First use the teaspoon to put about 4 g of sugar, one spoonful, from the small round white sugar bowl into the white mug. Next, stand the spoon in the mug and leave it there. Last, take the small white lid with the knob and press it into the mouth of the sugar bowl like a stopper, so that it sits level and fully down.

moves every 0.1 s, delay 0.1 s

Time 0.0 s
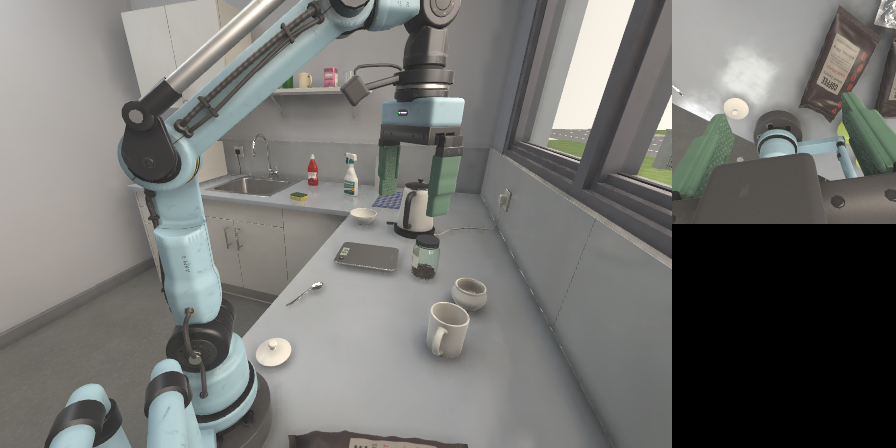C522 R525530340500600500544500410094

hold
R497505504
R492512510501499499491
R485521519502497498500
R480530526502496497484
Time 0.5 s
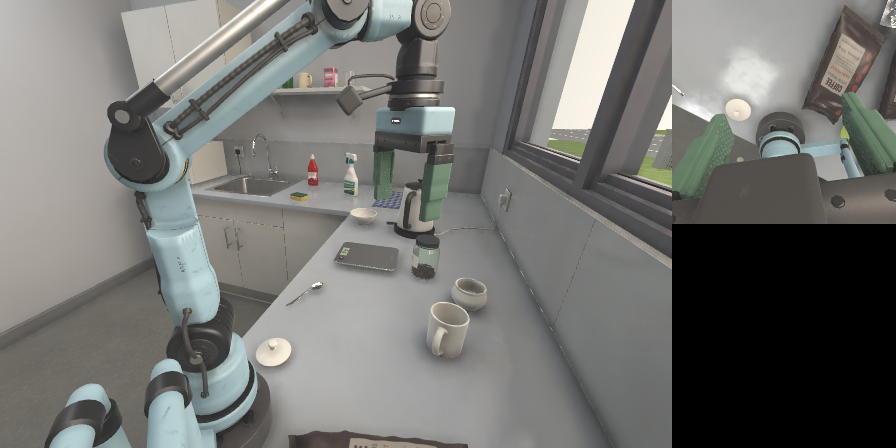C522 R523533343501600501545500411094

R475537532503495496500
R472541535503495495477
R471542536504494496500
R471542537504494496493
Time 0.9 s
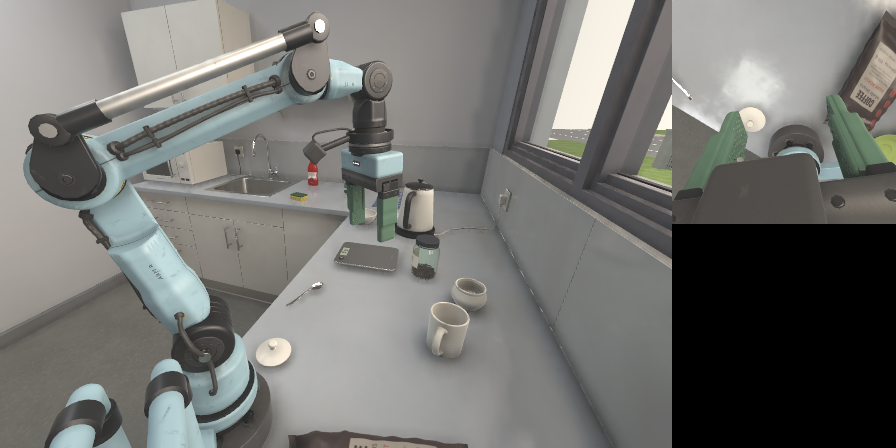C522 R513549356507600505551500414070

R471543538504494496500
R471543538503495496493
R470543538504495496500
R470543538504494496493
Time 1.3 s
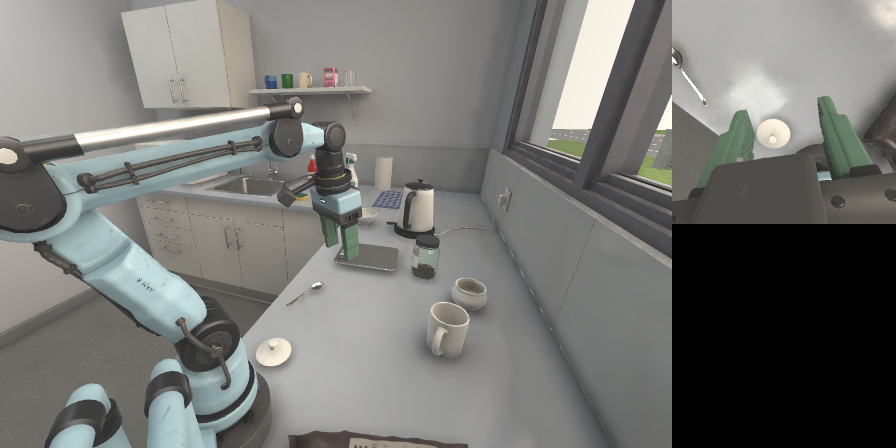C522 R501567372513599510558501418056

R470543538504494496500
R470543538504494496493
R471543538504495496500
R471542538504495496492
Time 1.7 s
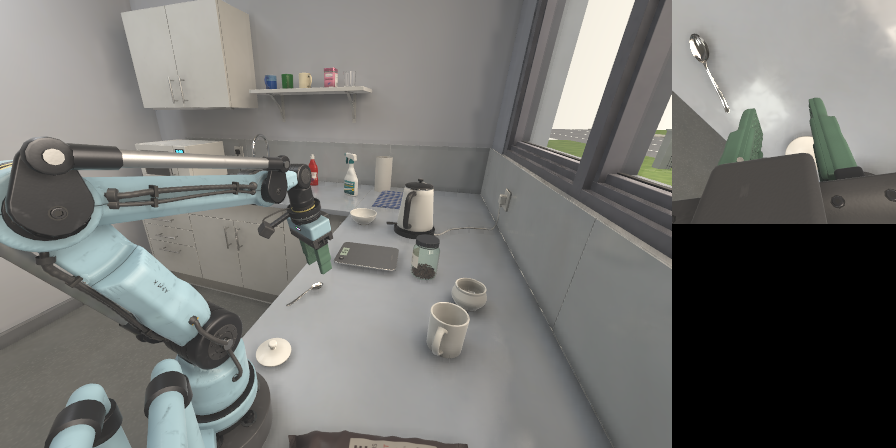C522 R490583385517597515564501423042

R471542538503494496500
R472542537503494496496
R475542534503495497500
R479540527503496498500
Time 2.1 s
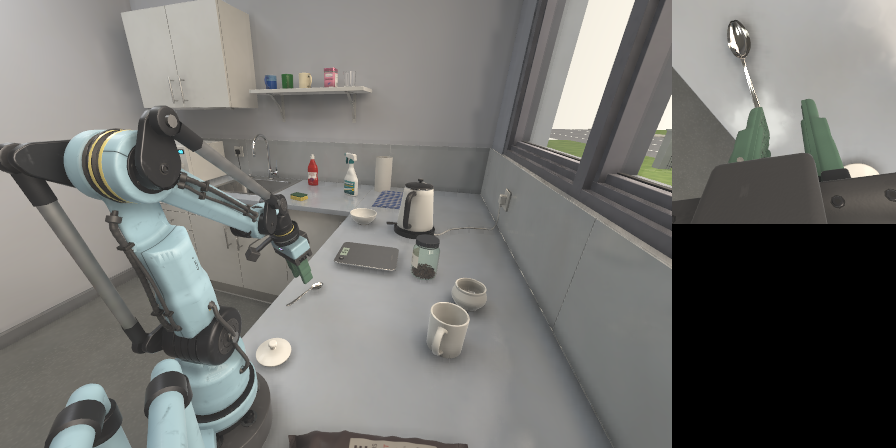C522 R476603402523595522570500429030

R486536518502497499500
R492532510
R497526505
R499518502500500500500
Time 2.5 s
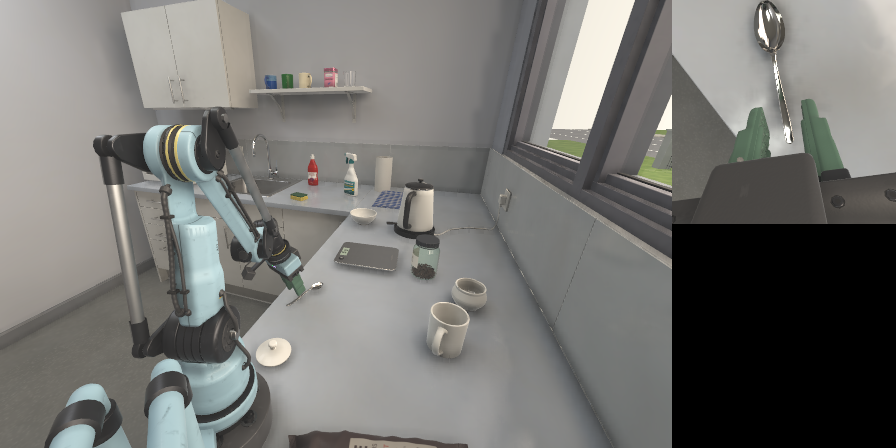C522 R471618409524594525572500431030

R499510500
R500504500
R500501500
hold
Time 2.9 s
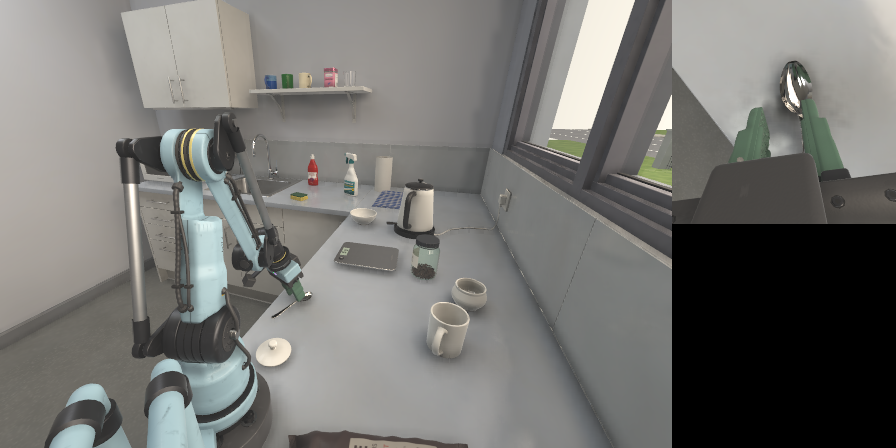C522 R471621409524594525572500431030

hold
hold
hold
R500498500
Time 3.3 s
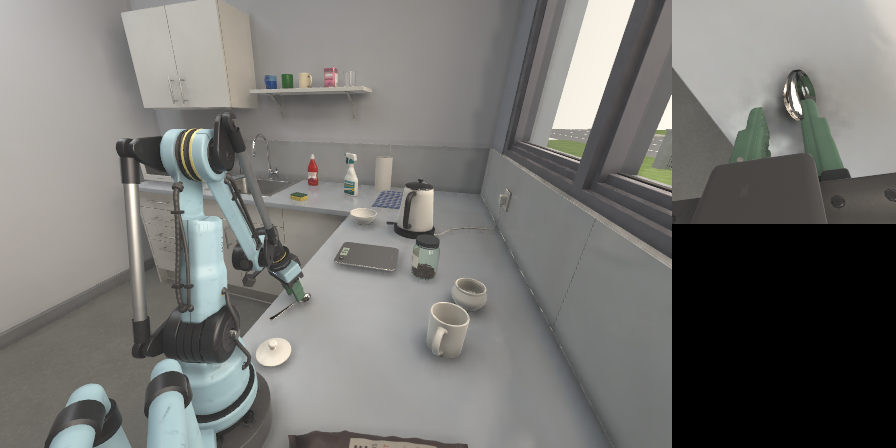C522 R471621409524594525572500431030

R500496500
R498494496
R495494491499500501500
R489496483497500503500
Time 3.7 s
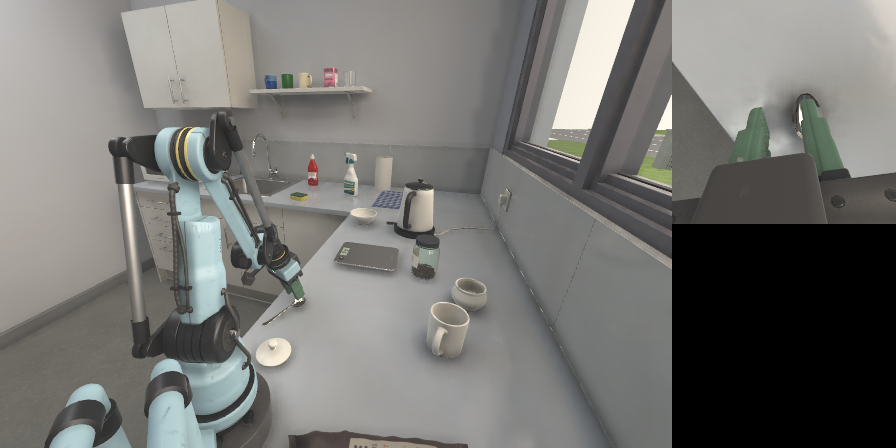C522 R470619408524594524572500431030

R485500476496500504500
R483503473496500504500
R485506476496501504500
R490506483
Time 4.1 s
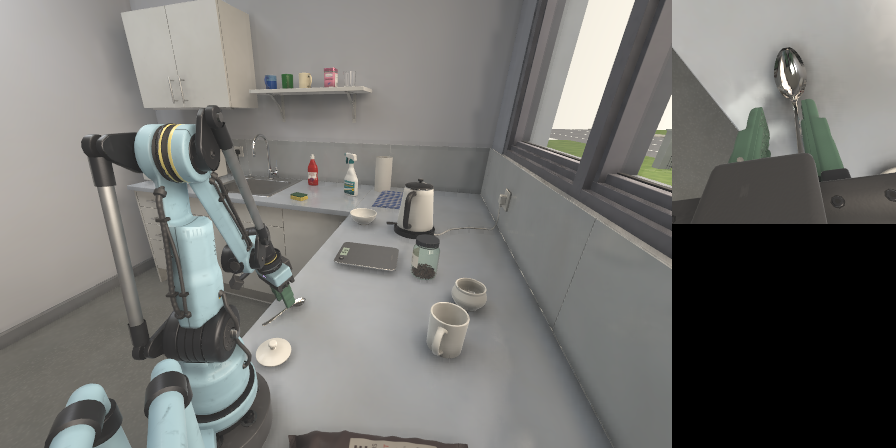C522 R464620398519596520572500431030

R495506491498500501500
hold
R499501499
hold
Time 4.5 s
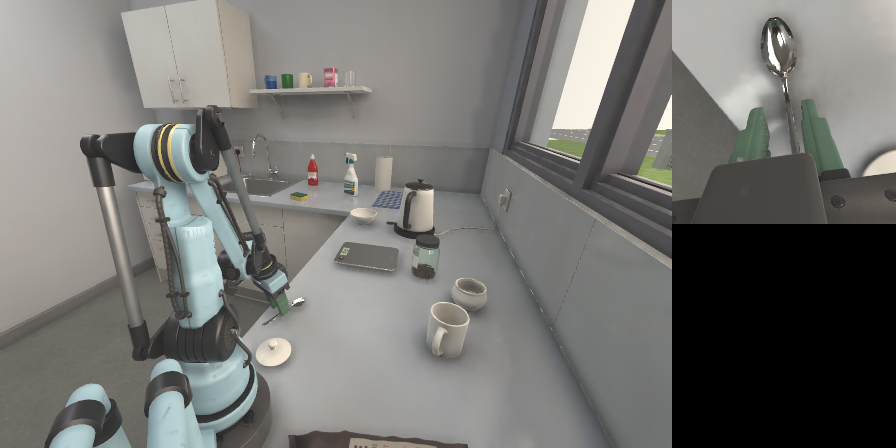C522 R462622395517597517572500431030

hold
hold
R498502497501500501496
R496505494502500502492
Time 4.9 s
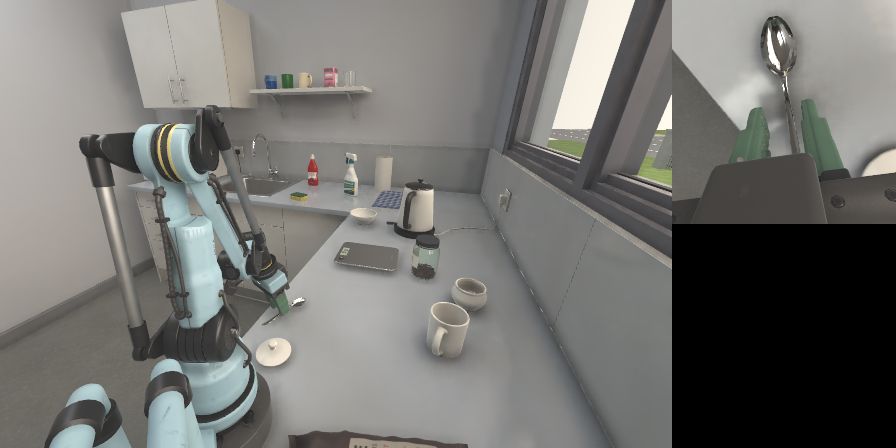C522 R462622395517597517572500431030

R495507492503501503500
R495507492503501503500
R496506494
R498505497
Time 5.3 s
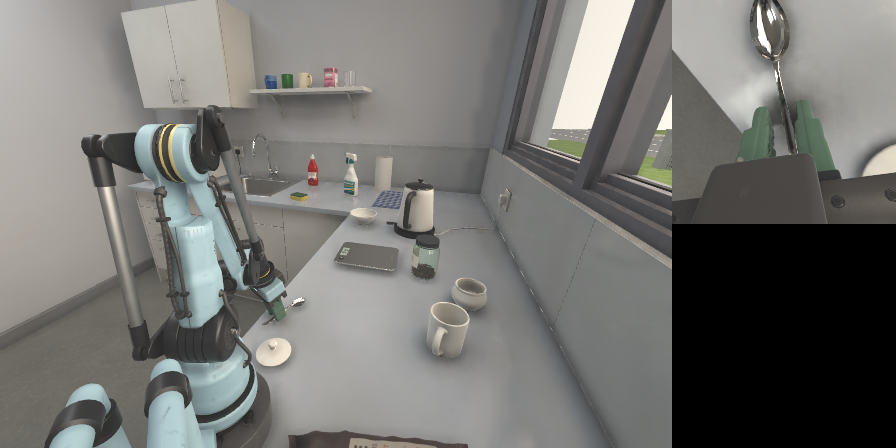C522 R460624391514597521571505430022

hold
hold
hold
R500501500500500500478
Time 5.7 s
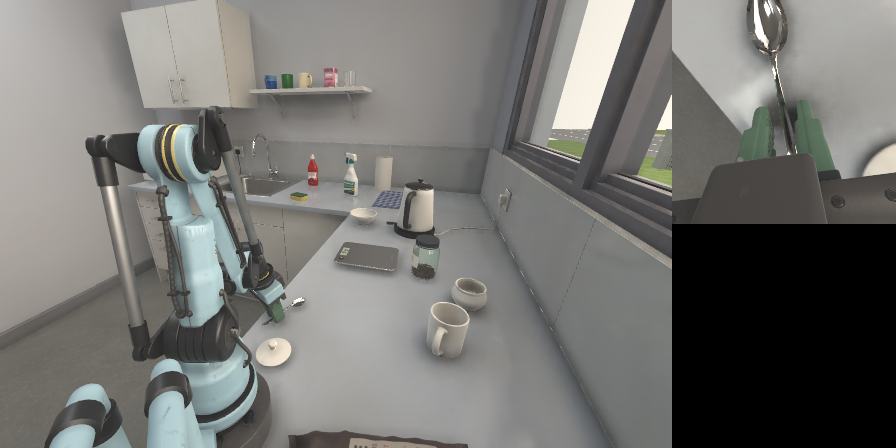C522 R460625391514597521571505430022

hold
hold
hold
hold
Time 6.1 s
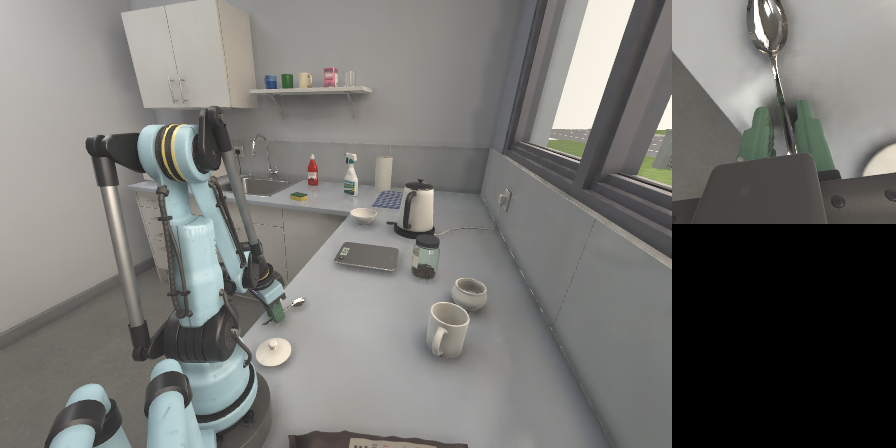C522 R460625391514597521571505430020

hold
hold
hold
hold
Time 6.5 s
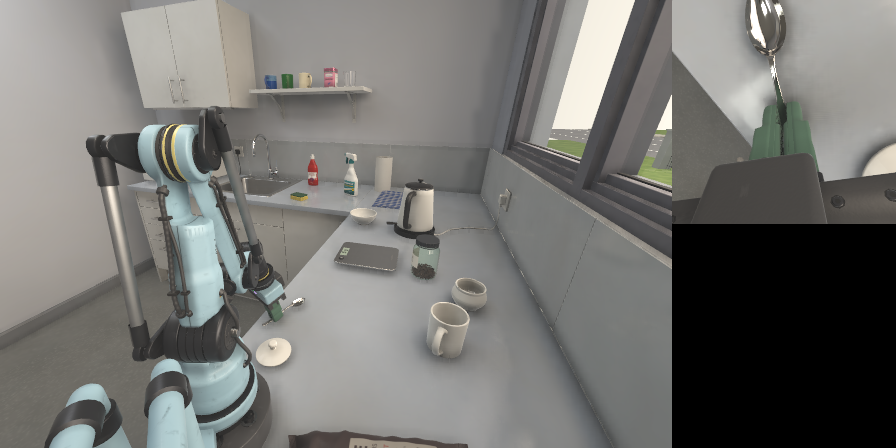C522 R460625391514597521571505430007

hold
R501494500
R502487501501501501500
R506481502501504504500
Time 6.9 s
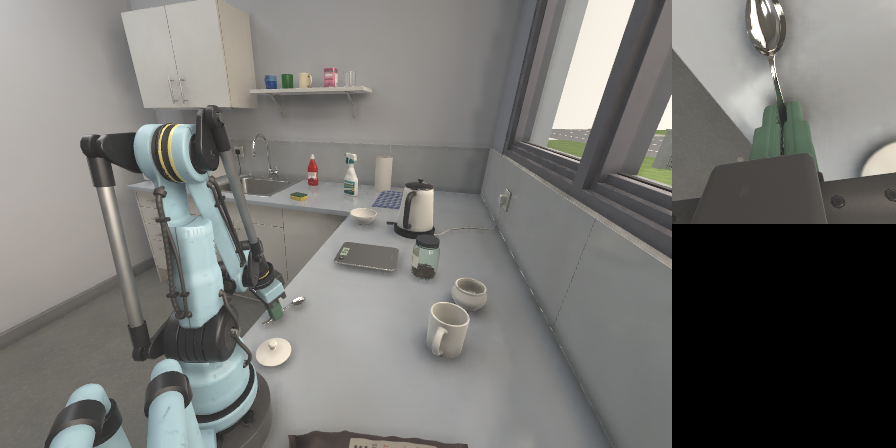C522 R460623391513597521571505430007

R511477504502507507500
R519477506504512511500
R527480508506516514500
R534482511507520517500
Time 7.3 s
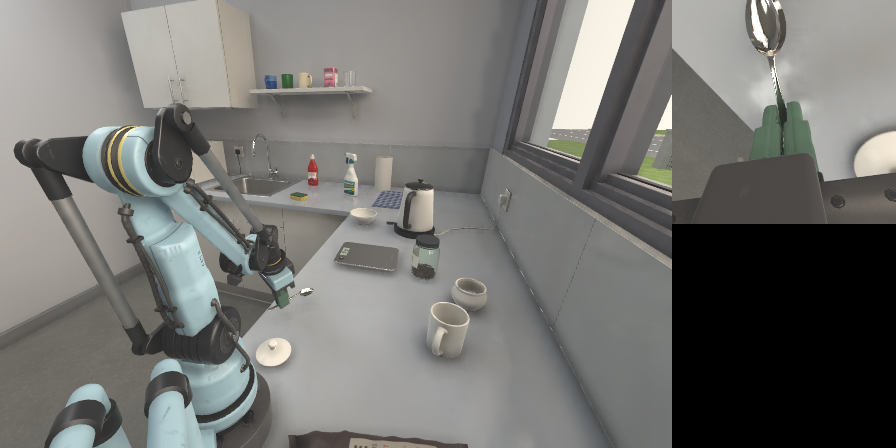C522 R466615393504597523560516422007

R538482513508522518500
R541482513507522518500
R542482513507522518500
R544481513507522519500
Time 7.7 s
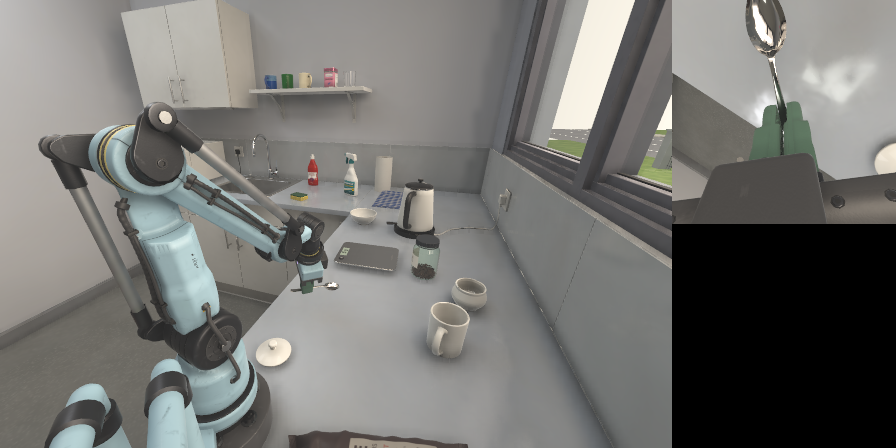C522 R482607398487593535527537411007

R546481513508522519500
R549480512508522519500
R551480511507522519500
R554480511507522519500
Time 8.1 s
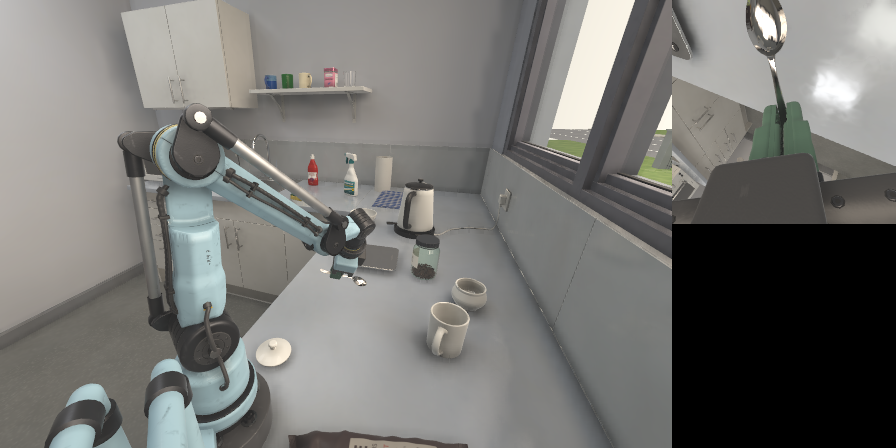C522 R501598403476583550486549414007

R554481510507522518500
R557481509507522519500
R558481508508522519500
R560481507508522519500
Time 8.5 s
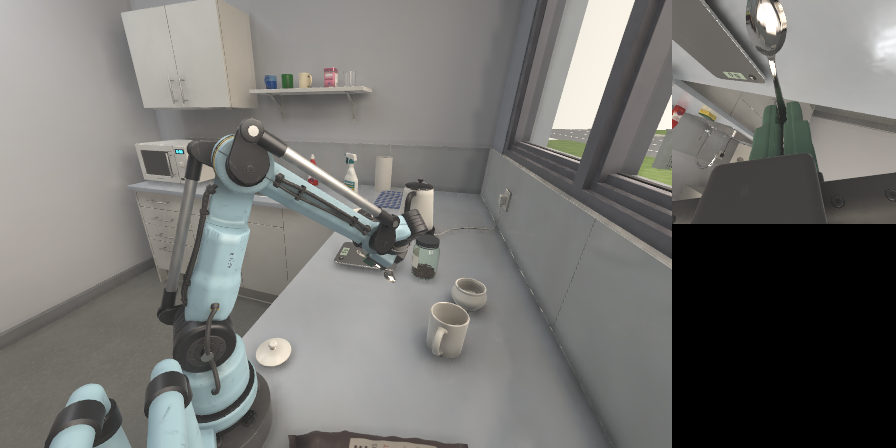C522 R525590407473570566448547429007

R561483505507522519500
R563484503507522519500
R564485502508523518500
R563486501508522518500
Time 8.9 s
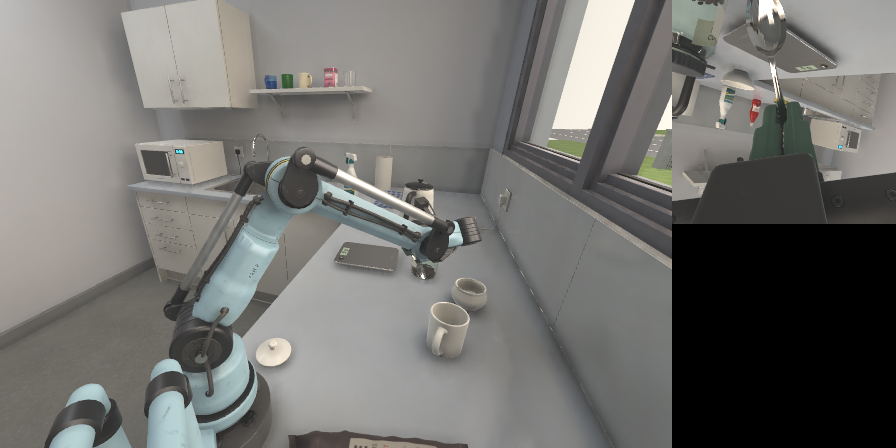C522 R550583409478555580418534454007

R562488500507521517500
R558493502506518515500
R550499505504514511500
R540504508503509507500
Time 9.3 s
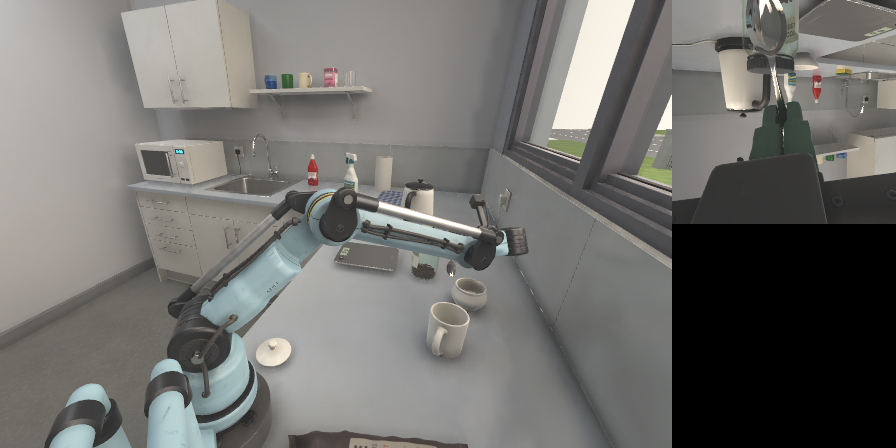C522 R575579410490544589403515481007

R530507511
R521507511
R513506508500501500500
R506503504
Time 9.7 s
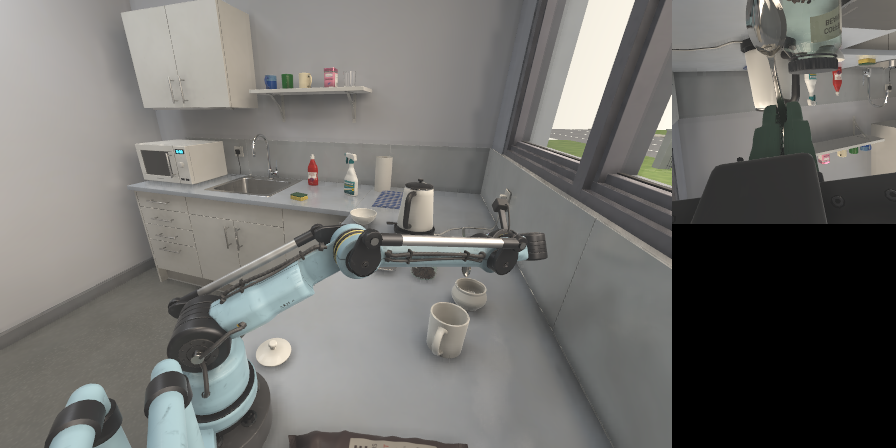C522 R587581413493542591402511487007

R502501502
hold
hold
hold
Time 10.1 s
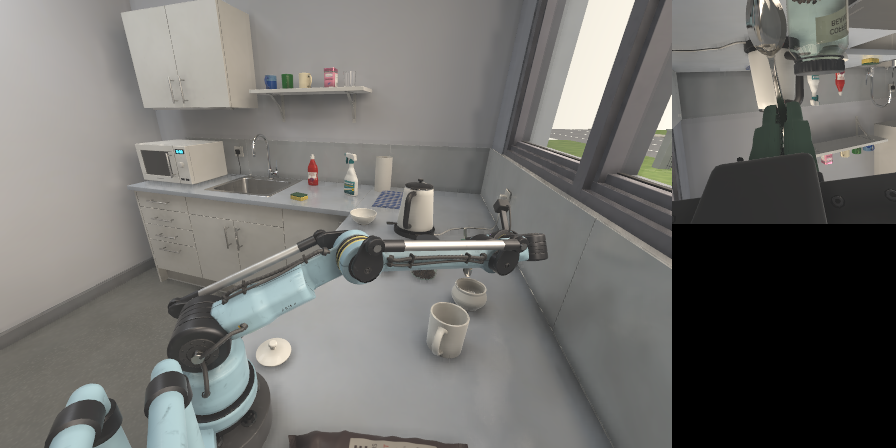C522 R588582414493542591401511488007

R501509499502501501500
R503518498504502502500
R503523497504501502500
R501524498504500502500
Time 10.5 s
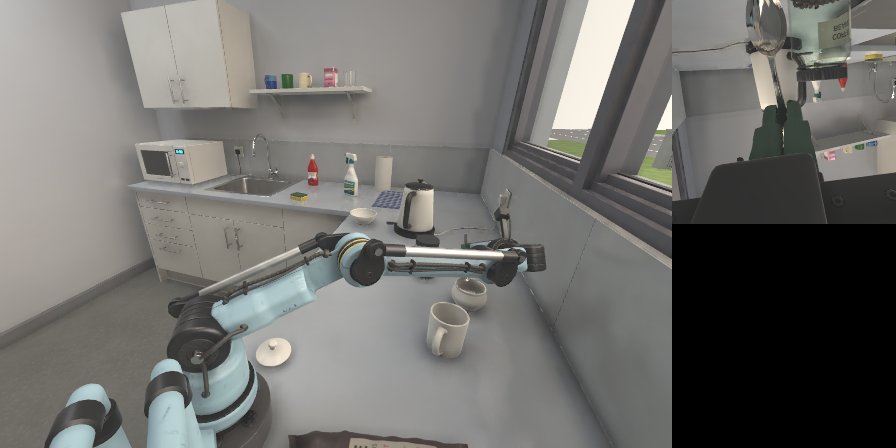C522 R589587414494538592401510490007

R500524499504499501500
R500522499
R500519499501499499500
R499516499
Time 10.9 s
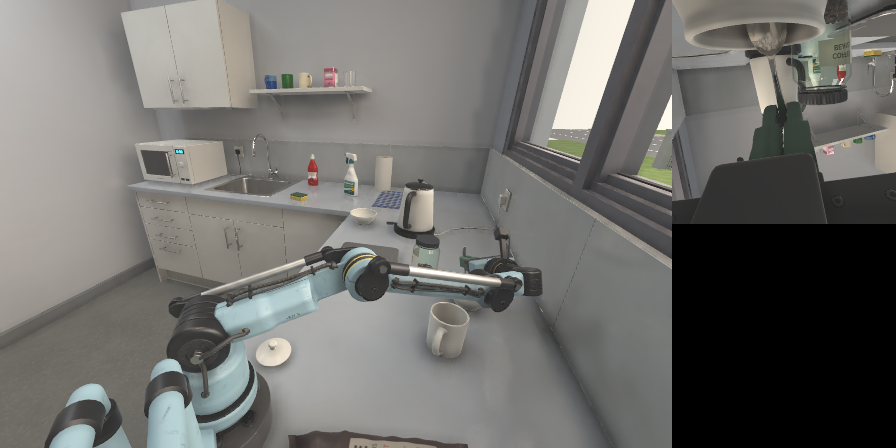C522 R589596413493534594401509489007

R499510498500498499500
R499505496500498499500
R500502490498498498500
R500501485496498496500
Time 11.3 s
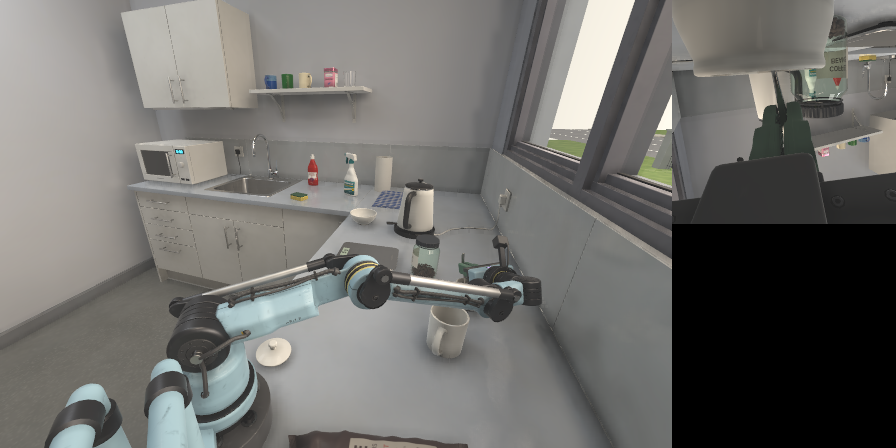C522 R588600412491534594401511487007

R500502483492498495500
R499504488487497493500
R496507502475496490500
R493510515465495488500
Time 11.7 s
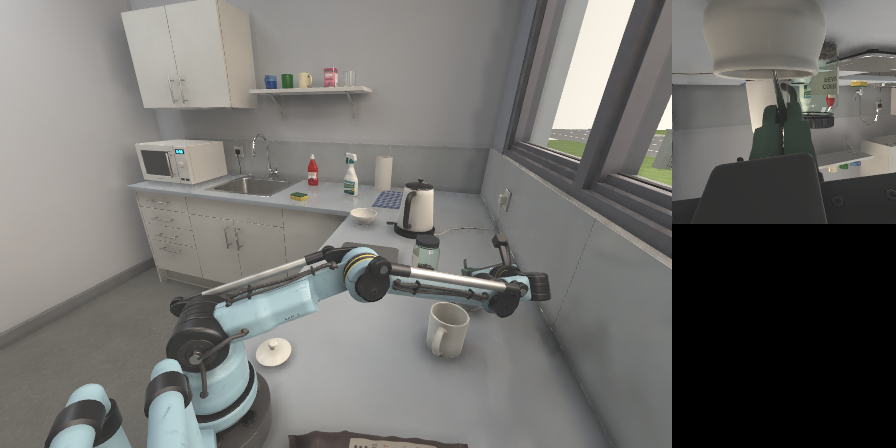C522 R588601406491548587403517481007

R491512519463494486500
R492512515468493486500
R492509508475491487500
R493506502481490489500
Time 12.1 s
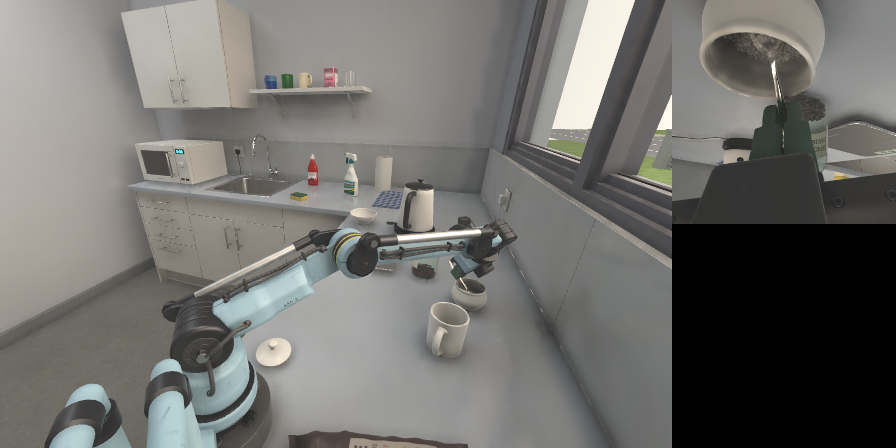C522 R585606413498584554410521463007

R492503499483488490500
R491502499483486490500
R489502501479483488500
R486502502474481486500
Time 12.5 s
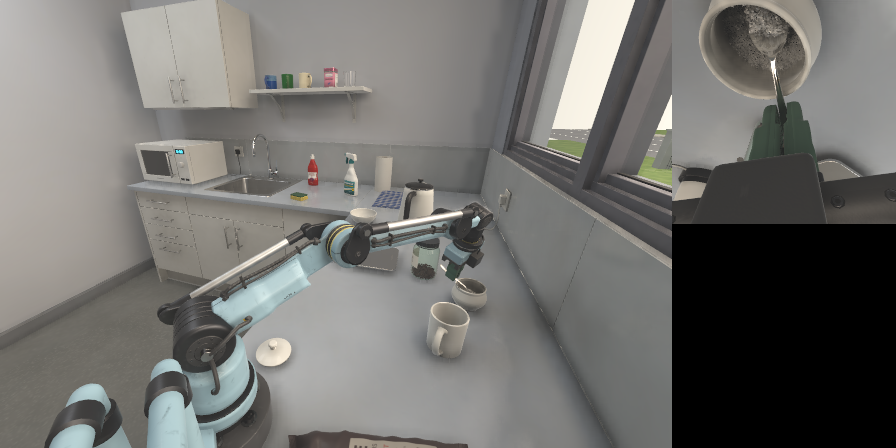C522 R581607413504595531422522442007

R486500501472480485500
R488496497475480486500
R491493494482482490500
R493492493488485494500
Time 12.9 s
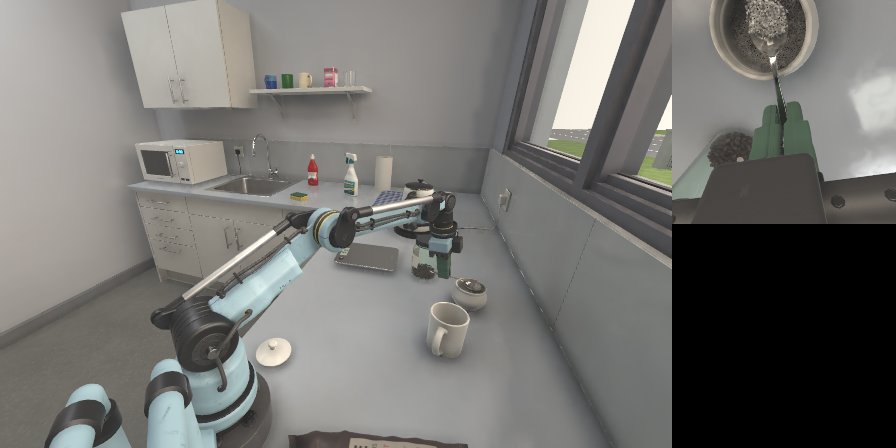C522 R576607413520598499446510416007

R497495495494491497500
R499498498
hold
hold
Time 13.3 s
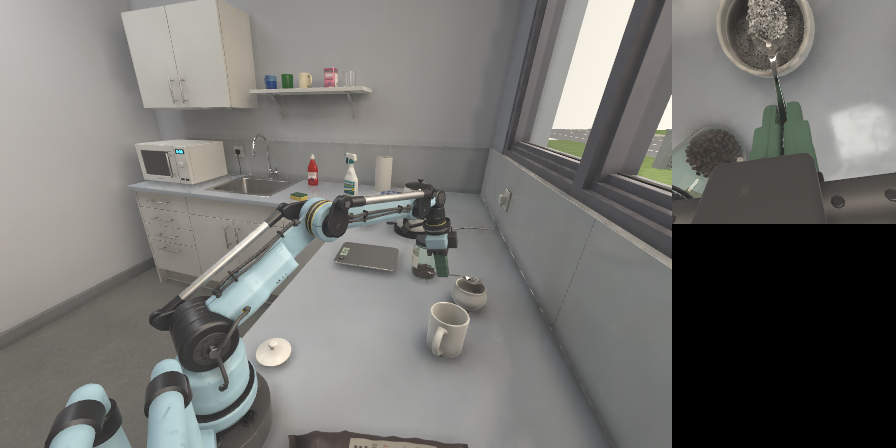C522 R575605411524597494456505410007

hold
R497496497500503500500
R494492494500507500500
R490490492500511500500
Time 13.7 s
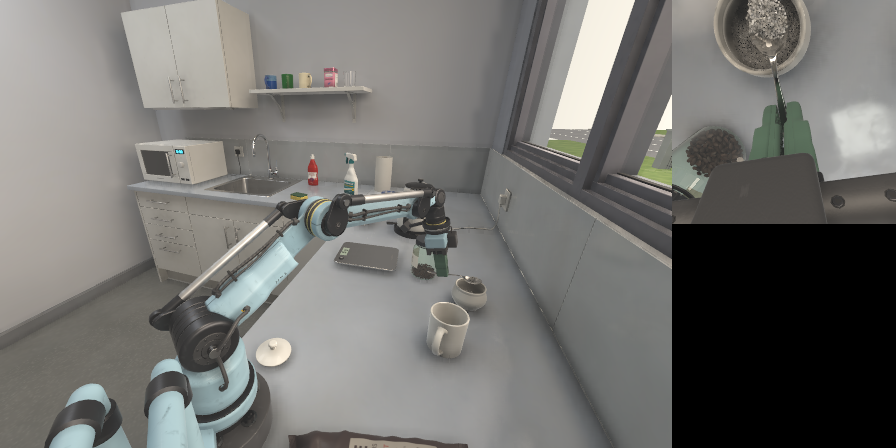C522 R574604410524597493454505412007

R487488489500513500500
R485488485500517500500
R483488482500520500500
R482491479499523500500
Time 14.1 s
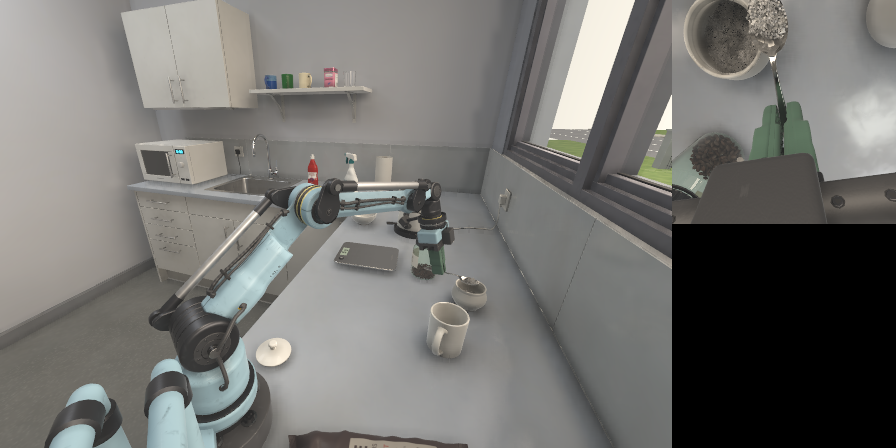C522 R569599405522597489436506423007

R482495477499524500500
R484498475500524500500
R485500474500523500500
R487501476500520501500
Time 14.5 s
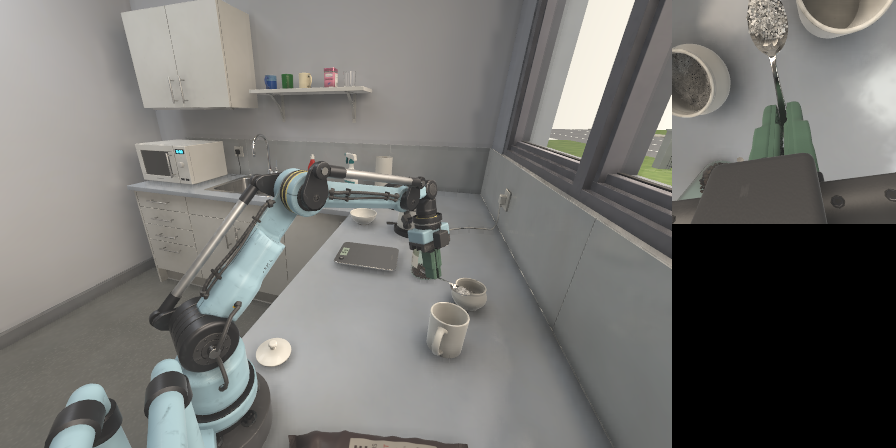C522 R561597395517597482414506449007

R489501479500517501500
R492501484500513500500
R495500488499510500500
hold
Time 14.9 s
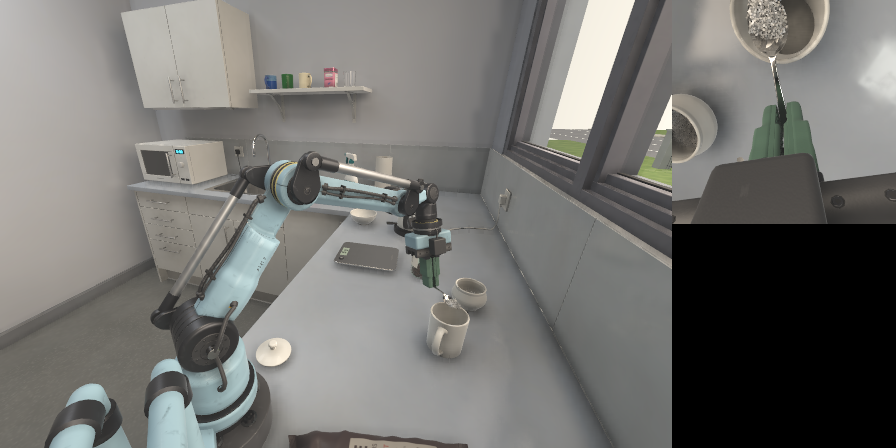C522 R557598387512597479405505470007

R499500498
hold
hold
hold
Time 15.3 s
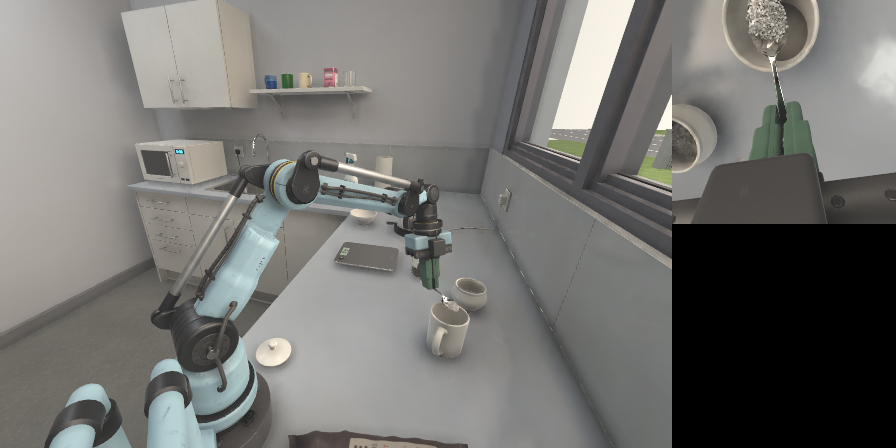C522 R557598386511597477404505472007

R500498501505500501500
R500496501509500502500
R500493500514500504500
R500492500518500505500
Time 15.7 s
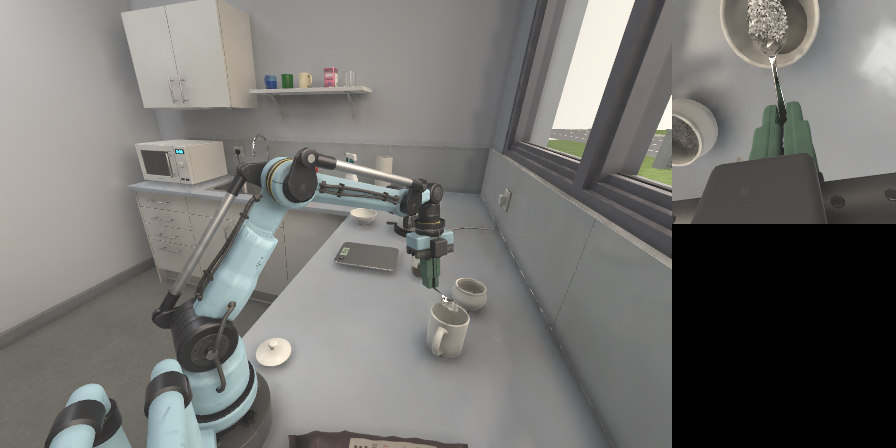C522 R557597386509599486404505473007

R501491499520500506500
R501491499521500506500
R501492497521500506500
R501493496521500506500
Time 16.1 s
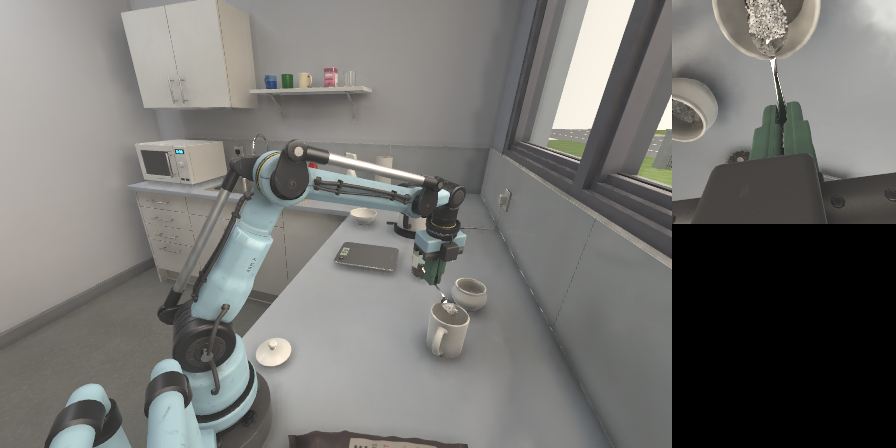C522 R557593386501599515403505474007

R502494495520500506500
R502495494520500506500
R502496492521500506500
R502498492521500506500
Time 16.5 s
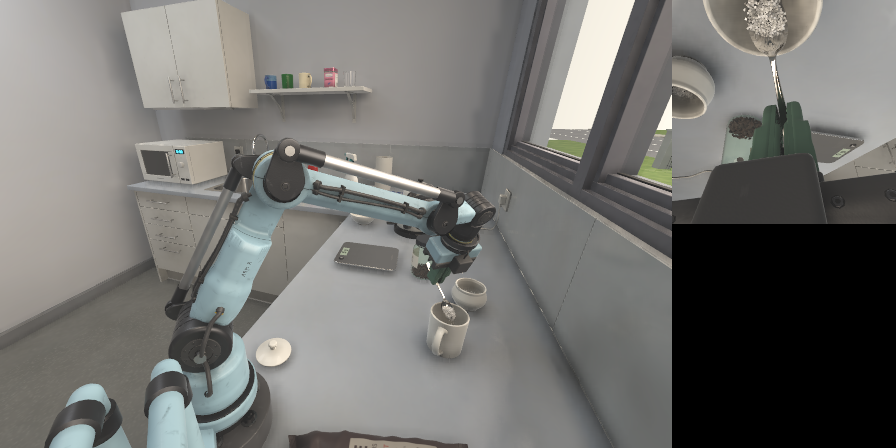C522 R558591384493590543403504476007

R502499491520500506500
R502501490520500506500
R503503489520500506500
R504505489521500506500
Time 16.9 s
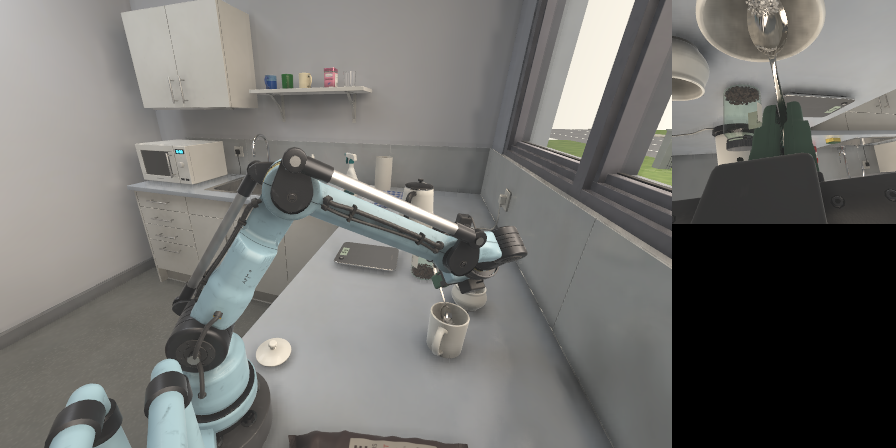C522 R559591380486572568403503477007

R503507489520500506500
R503510489518500505500
R502514491514500504500
R501516494510499503500
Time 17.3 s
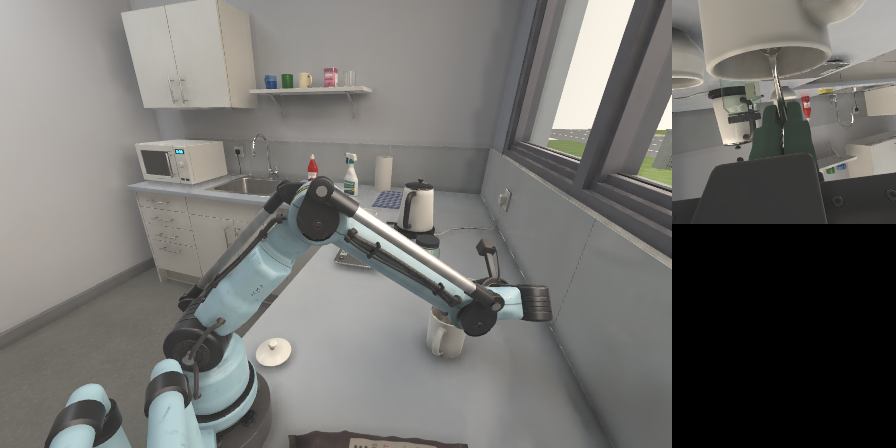C522 R560594375481550585403502478007

R501515496506499502500
R501513498
R500510500
R500507500500501500510
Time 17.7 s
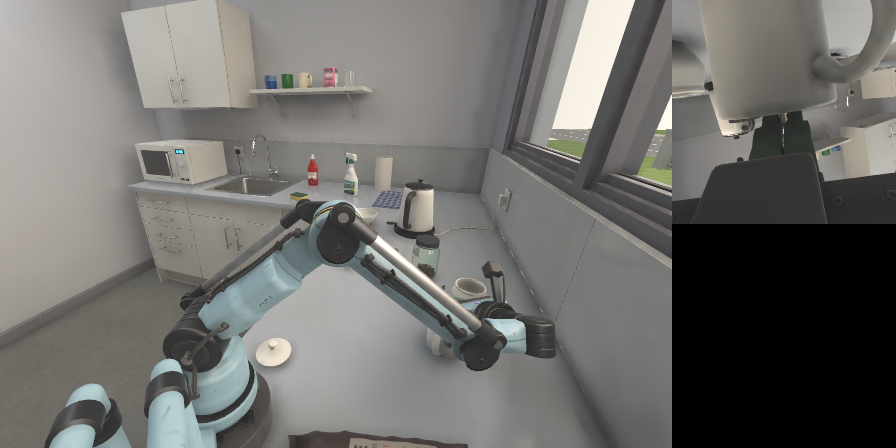C522 R560600374479543588403501477007

hold
hold
hold
hold
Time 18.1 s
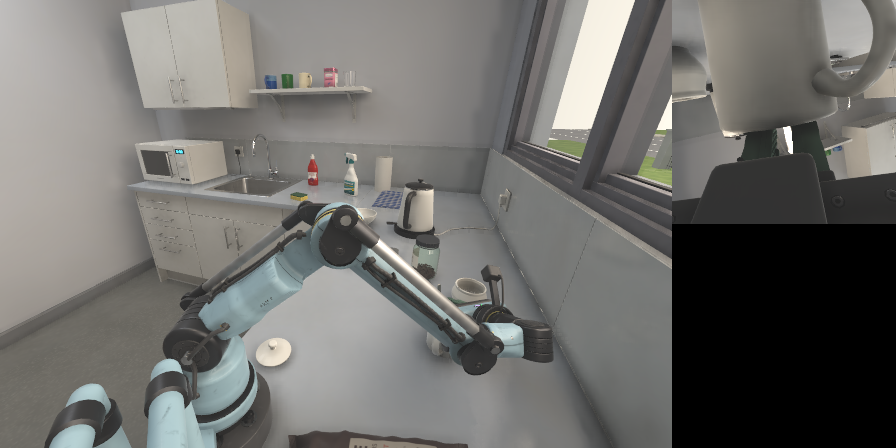C522 R560601374480543588403501477017

hold
R501497496
R502495490499500500507
R501492483
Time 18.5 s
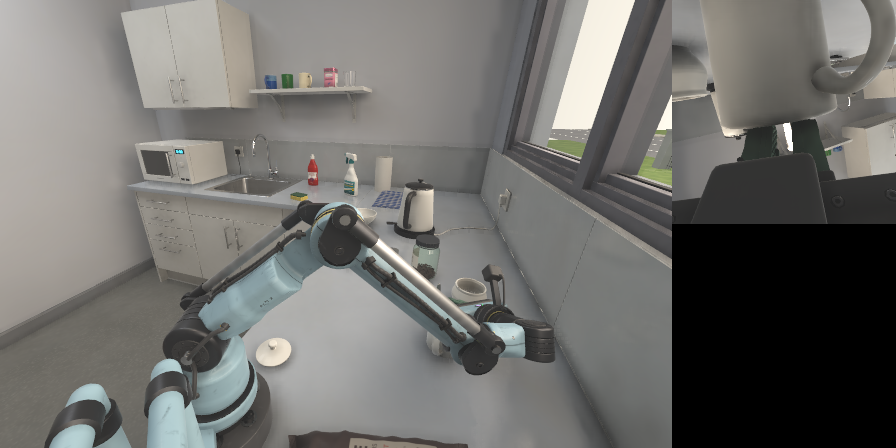C522 R561600373480543588403501478017

R498491479497499499514
R487492480493500498500
R475495483488500497511
R459500489482500496500
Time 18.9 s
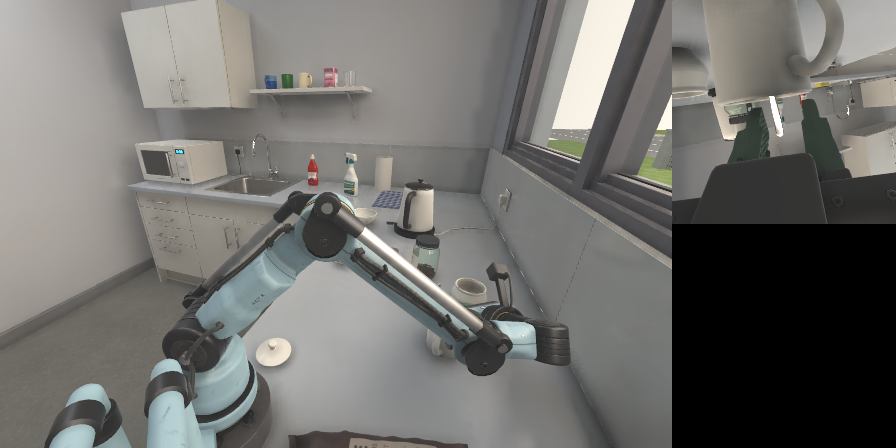C522 R557597365481550585403501478032

R448505494477500496500
R442507498475500495500
R441507499475500494503
R440507499475500494500
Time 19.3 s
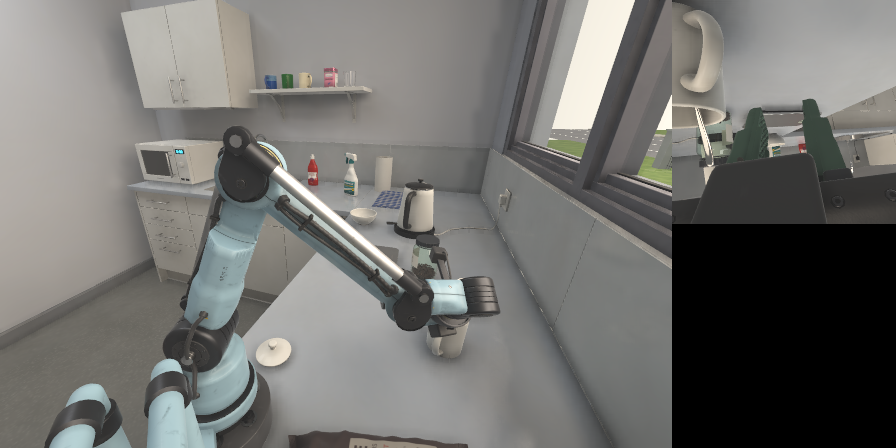C522 R536599363486575564403501478035

R440507499475499495500
R440506499475499495500
R440505499475500495500
R442505499476500495500
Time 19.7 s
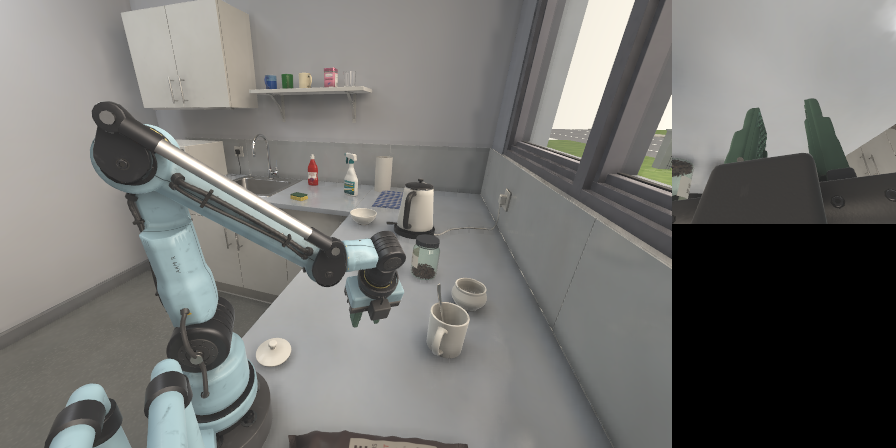C522 R511602362493594533403501477035

R447504498478500495503
R449503498479500496500
R451503499480500496500
R453502499480500496500
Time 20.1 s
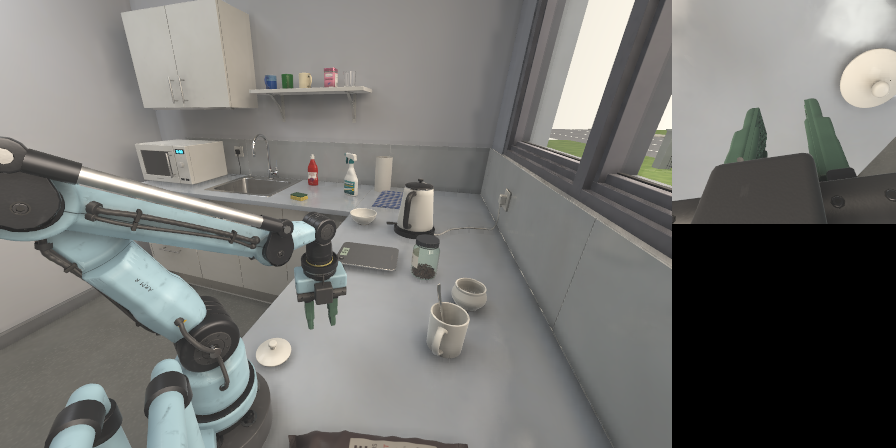C522 R489604361500600502403501477038

R454504499480501496500
R455508499481501497500
R461514499484501498500
R473519499489500499500
